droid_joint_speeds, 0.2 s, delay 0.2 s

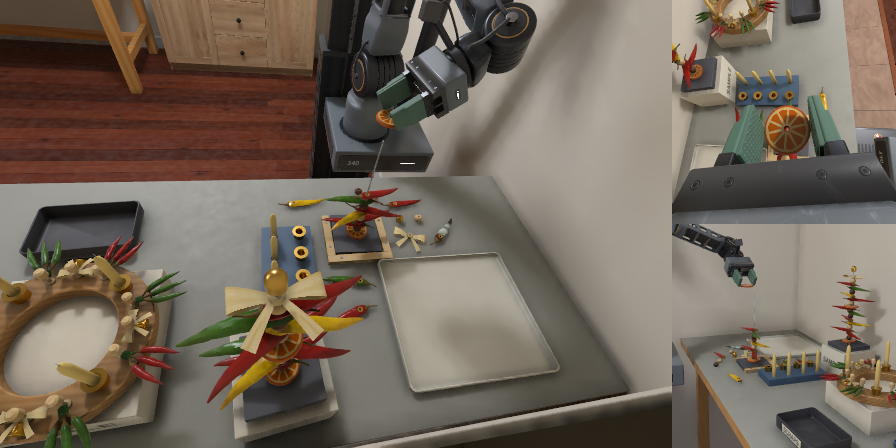R joints -13 -4 116 -58 81 -70, 417 -77 1126, 15 -82 -55, -99 -17 -1, 48. Torso joints 440. Base. Camera 854 -263 1392, -59 18 -78, 13 98 13

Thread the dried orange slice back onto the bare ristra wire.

[0.02, 0.21, -0.30, -0.06, -0.51, -0.39, 0.51, 0.000, 0.000, 0.000, 0.00]
